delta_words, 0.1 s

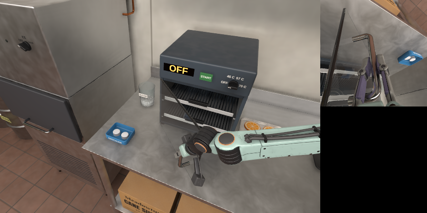R 73 489 357, -17 88 45, -93 0 -37, 11. Camera 642, 1 63 78, 100 -1 0

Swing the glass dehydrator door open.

R open 19
